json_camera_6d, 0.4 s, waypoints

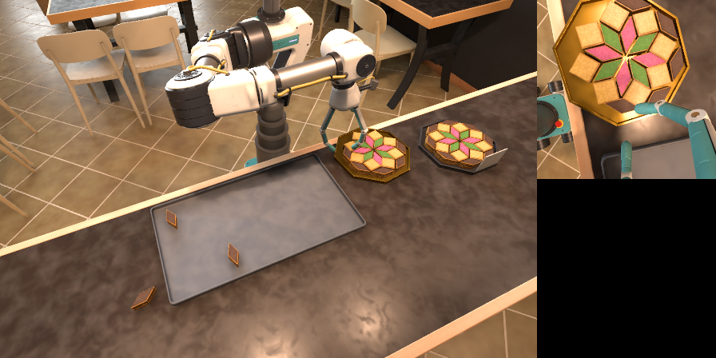R 236 -106 928, 23 66 71, -28 75 -60, 122, tips 0 -138 177, 17 10 199, -39 23 200. Base. Camera 721, -4 -64 -77
{"arm": {"position": [0.236, -0.106, 0.928], "rotation": [0.932, 0.057, -0.359, -0.279, 0.746, -0.605], "gripper": 0.122, "thumb": [0.000, -0.138, 0.177], "index": [0.017, 0.010, 0.199], "middle": [-0.039, 0.023, 0.200]}, "base": [0.000, 0.000, 0.000]}

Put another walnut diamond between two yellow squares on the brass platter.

{"arm": {"position": [0.118, -0.017, 0.853], "rotation": [0.967, 0.019, -0.255, -0.180, 0.758, -0.626], "gripper": 0.123, "thumb": [0.000, -0.137, 0.178], "index": [0.017, 0.010, 0.199], "middle": [-0.040, 0.023, 0.200]}, "base": [0.000, 0.000, 0.000]}
